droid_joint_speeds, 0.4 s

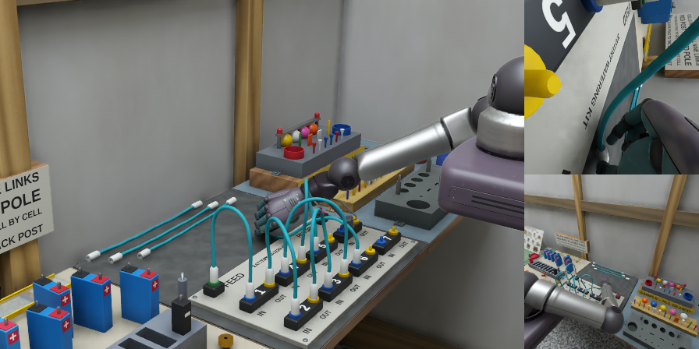R joints 68 112 63 92 -123 10 -50, 606 -44 20, 69 -17 -71, 25 97 1, 11, tips 15 28 124, 15 66 125, 6 43 74, -10 40 66, -22 39 59. Torso joints 887. Base. Camera -196 1218 714, 51 -79 -35, -83 -55 3

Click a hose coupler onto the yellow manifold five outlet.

[0.00, 0.01, -0.01, -0.02, 0.00, -0.01, -0.01, 0.88, 0.000, 0.000, 0.000, 0.000, 0.000, 0.000, 0.000, 0.000, 0.000, 0.000, 0.000, 0.000, 0.000, 0.000, 0.000, 0.001, 0.000, 0.000, 0.000]
